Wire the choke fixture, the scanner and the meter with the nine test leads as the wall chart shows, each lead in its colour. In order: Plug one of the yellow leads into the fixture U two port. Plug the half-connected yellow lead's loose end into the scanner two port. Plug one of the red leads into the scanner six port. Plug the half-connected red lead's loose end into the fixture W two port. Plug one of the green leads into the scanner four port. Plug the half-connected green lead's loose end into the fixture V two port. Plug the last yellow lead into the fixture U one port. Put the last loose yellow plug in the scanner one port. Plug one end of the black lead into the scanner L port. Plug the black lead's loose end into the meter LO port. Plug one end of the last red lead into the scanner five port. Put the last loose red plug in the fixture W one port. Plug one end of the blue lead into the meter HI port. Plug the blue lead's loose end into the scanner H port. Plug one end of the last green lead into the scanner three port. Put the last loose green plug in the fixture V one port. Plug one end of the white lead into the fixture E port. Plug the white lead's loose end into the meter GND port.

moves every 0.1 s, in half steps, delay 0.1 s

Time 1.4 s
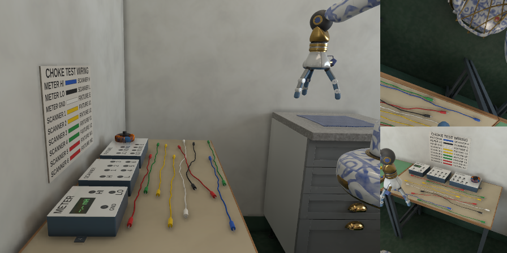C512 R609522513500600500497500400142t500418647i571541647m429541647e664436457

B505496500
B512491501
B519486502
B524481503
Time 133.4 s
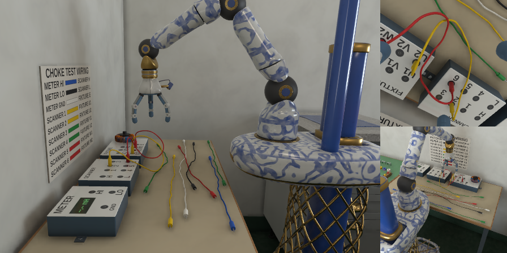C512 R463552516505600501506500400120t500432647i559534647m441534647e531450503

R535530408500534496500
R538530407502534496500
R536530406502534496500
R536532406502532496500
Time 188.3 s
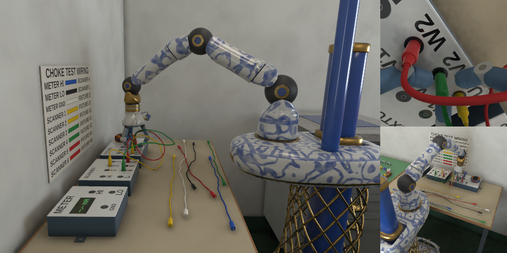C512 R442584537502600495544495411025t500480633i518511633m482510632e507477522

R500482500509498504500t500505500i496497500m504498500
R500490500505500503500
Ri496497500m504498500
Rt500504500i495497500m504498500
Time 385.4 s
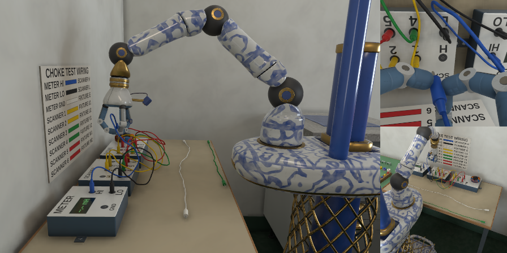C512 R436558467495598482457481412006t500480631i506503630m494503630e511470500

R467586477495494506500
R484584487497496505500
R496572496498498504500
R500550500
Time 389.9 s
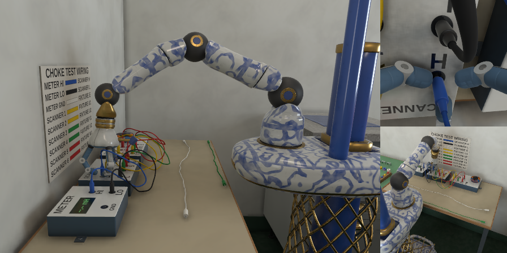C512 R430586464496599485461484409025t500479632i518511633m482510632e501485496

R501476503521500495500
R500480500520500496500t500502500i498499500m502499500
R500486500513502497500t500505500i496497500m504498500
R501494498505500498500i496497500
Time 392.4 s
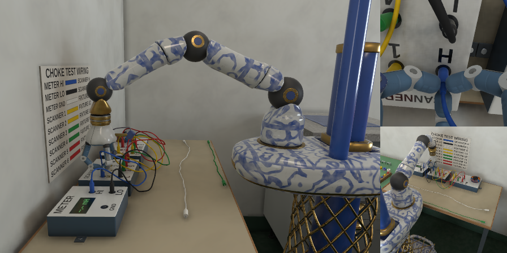C512 R430584465500600500461500408018t500481632i514508631m486508631e500486488

R500494500t500491501i510506502m490506502
R500484500t500498499i505503501m496502501
R500474500
R502454501m501500500
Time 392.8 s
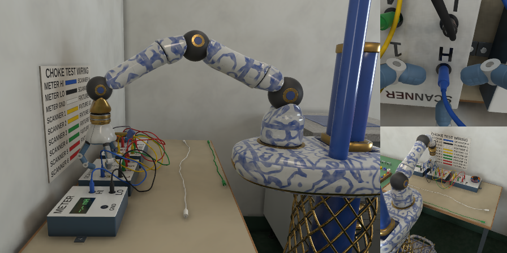C512 R430581465500600500461499408039t500472633i524514633m476514633e501485488

R503432504
R503408513
R504396524
R509392540501502498500
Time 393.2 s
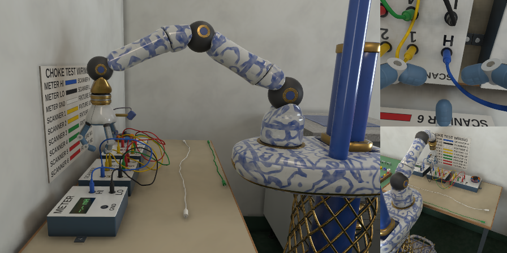C512 R430562468499600499461499408039t500473633i524514633m477514633e506475490

R517394551i499500500
R538410548501506498500
R562428540501512498500
R581460525500528500500
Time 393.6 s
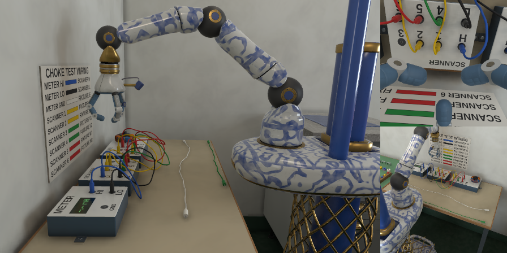C512 R439542478499600500457500410038t500473633i524514633m477514633e517462495

R589492507500546500500
R587508492501558498500
R581514485499564497500
R576516482498564499500
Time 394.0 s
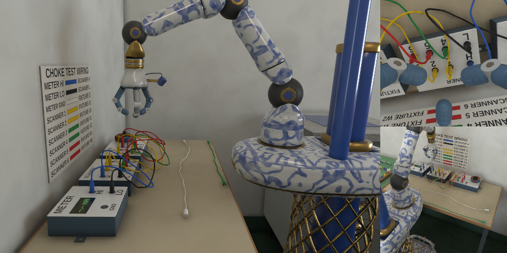C512 R457542477499600500424500435038t500473633i524514633m477514633e532449494

R573516481500566500500
R568516476500568500500
R564514474498568499500
R563514473498570499500
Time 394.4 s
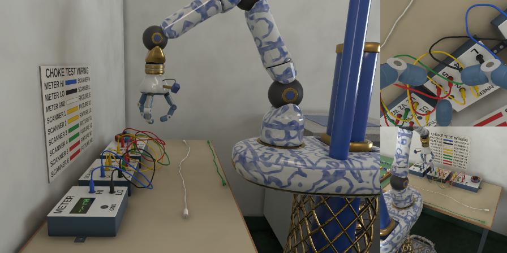C512 R473545471499600501402499481038t500473633i524514633m477514633e543444489

R562512471500570500500
R560512470500570500500
R559514467500570500500
R557514466500568500500
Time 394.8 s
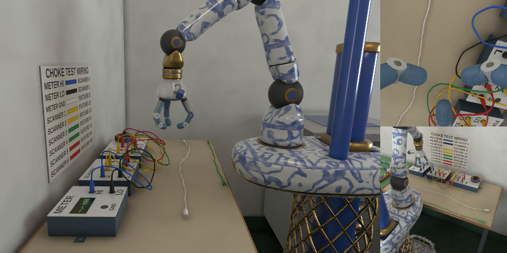C512 R486548464499600501406499534038t500473633i524514633m477514633e551441486

R558512464498570499500
R558512464497570501500
R560514465499568502500
R562514462500566500500
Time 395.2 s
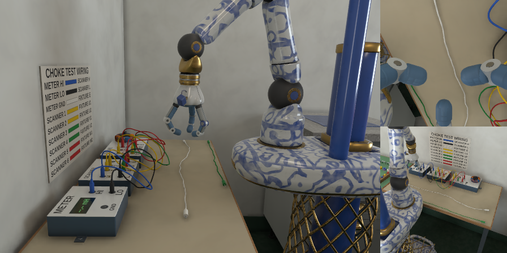C512 R499551456499600501436498577038t500473633i524514633m477514633e558439484

R565514461500566500500
R565514461499560502500
R567516460497556501500
R561514464498546499500
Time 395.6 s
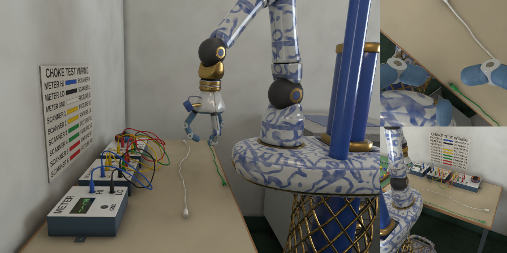C512 R514555447499600502478498597038t500473633i524514633m477514633e564438483

R548510471500536500500
R533506479500522500500
R522504488498512499500
R510502494
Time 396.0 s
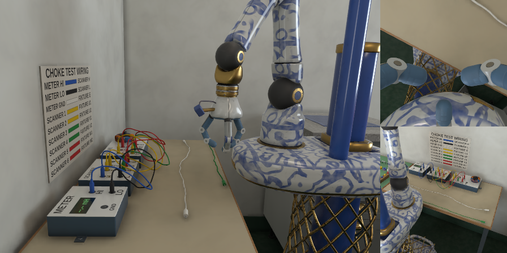C512 R522557442499600502497498600038t500473633i524514633m477514633e566438482

hold
hold
hold
hold
B499495500
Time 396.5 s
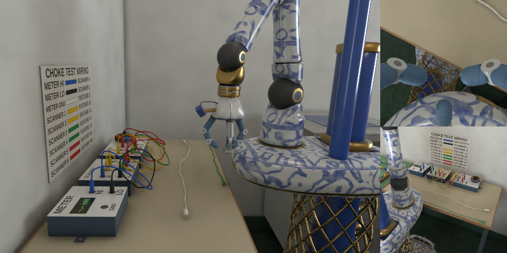C512 R522557442500600501497499600038t500473633i524514633m477514633e566438482

B497486500
B496476500
B494468500
R499500502 B493461500
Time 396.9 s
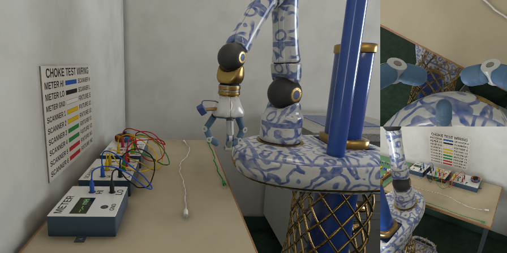C512 R524557452500600502497498600038t500473633i524514633m477514633e567438492

B492457500
B492453500
B492453500
B492455500
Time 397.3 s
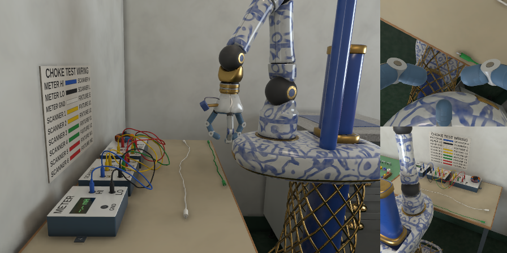C512 R527557472500600501497499600038t500473633i524514633m477514633e570438512

B493460500
B494466500
B495474500
B497483500
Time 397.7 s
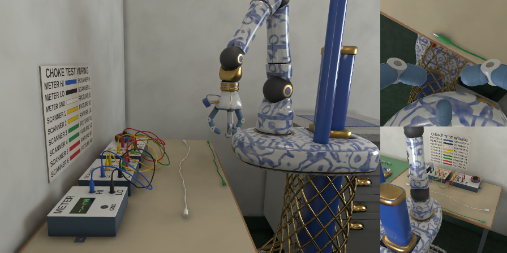C512 R529557487500600501497499600038t500473633i524514633m477514633e573438527

hold
hold
hold
hold
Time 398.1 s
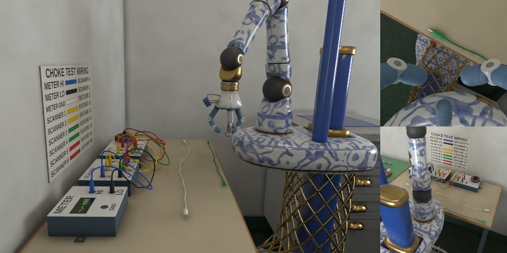C512 R529557489500600501497499600038t500473633i524514633m477514633e573438529

hold
hold
R500510500
R500524500
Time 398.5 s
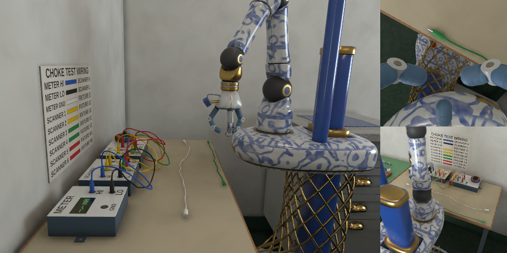C512 R529558489500600501497499600038t500473633i524514633m477514633e572438529

R500546500
R502568501
R501588503
R501600503
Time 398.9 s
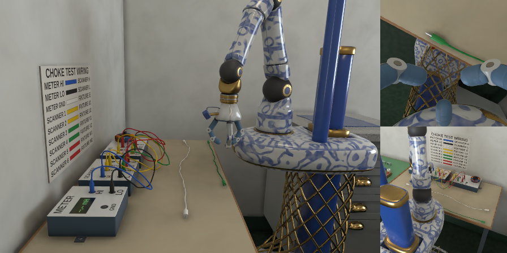C512 R529572489500600502497498600038t500473633i524514633m477514633e560442522

R500592500
R500574500
R501552503
R501530503
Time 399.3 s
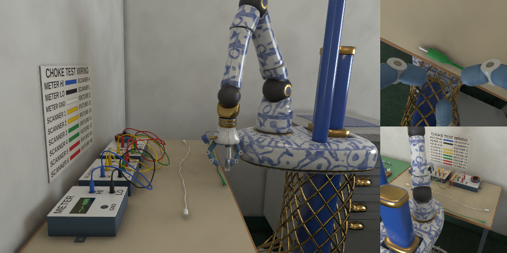C512 R529590489500600502497498600038t500473633i524514633m477514633e548450510

hold
R500502500
hold
hold
R500500500
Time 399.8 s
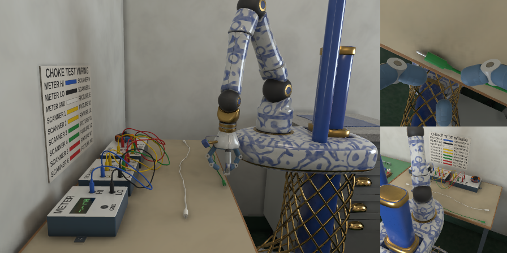C512 R529591489500600502497498600038t500473633i524514633m477514633e547451509

R501504498
R499508497
R499508497
R499508497
R499508497
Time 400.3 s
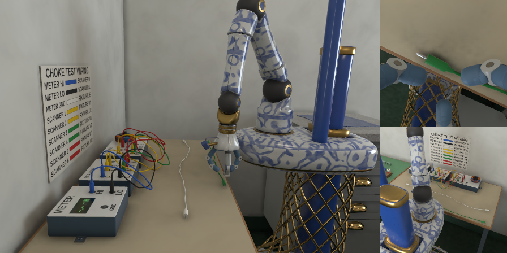C512 R529593489500600502497498600038t500473633i524514633m477514633e546452507

R500508496
R500510496
R500510496500502500500
R499508497
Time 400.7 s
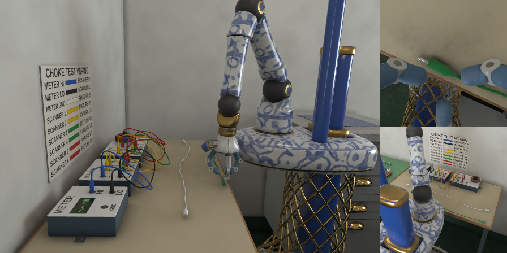C512 R529595488500600502497498600038t500473633i524514633m477514633e545454504

R499508497
R499508497
R499508497
R501510498
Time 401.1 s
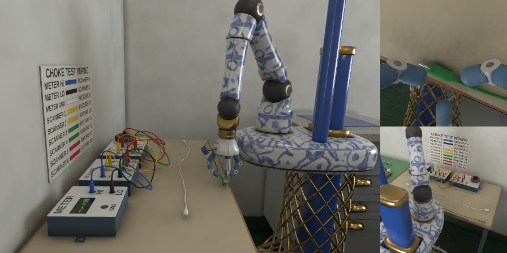C512 R529597487500600502498498600038t500473633i524514633m477514633e544456503

R500510500
R500510500
R500510500
R500510500
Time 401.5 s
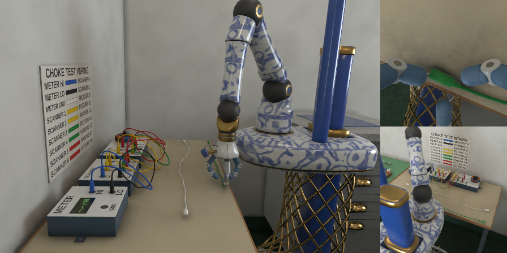C512 R529600487500600502498498600038t500473633i524514633m477514633e543458501

R500510500
R500510500
R500510500
R500500500
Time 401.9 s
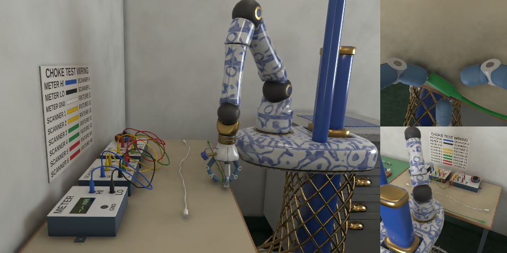C512 R529602487500600502498498600038t500473631i524514633m477514633e542459499

R501498503
Rt500499502
hold
R499500502
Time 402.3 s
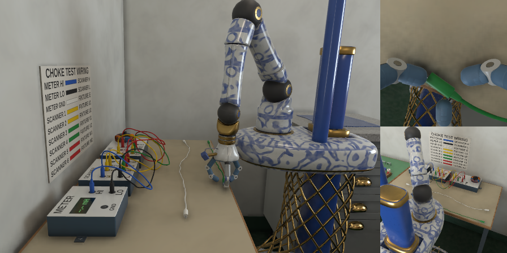C512 R529601487500600502498498600038t500473632i524514633m477514633e542459499

hold
Rt500500501
hold
R499502502498502499500t500504500i497498500m503498500
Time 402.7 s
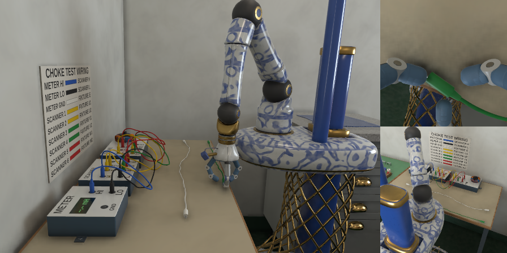C512 R529601487500600502498498600038t500473633i524514633m477514633e542459499

R501504503496504498500t500505500i496497500m504497500
R502506505494506499500i496497500m504497500
R502508505494506499500t500498500i496497500m504497500
R502508505496506498500i496498500m504497500
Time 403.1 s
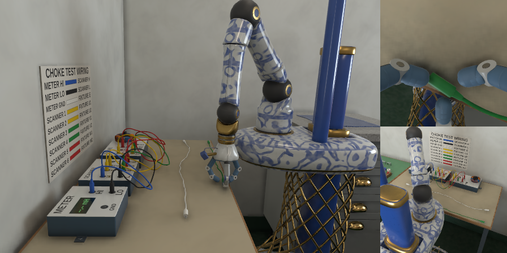C512 R529602487500600498501502600030t500476631i520511633m480511633e540459502

R503508504494506499500t500497502i495498500m504498500
R504508502493506501500i495498500m505498500
Ri496497500m505498500
Ri496497500m504497500
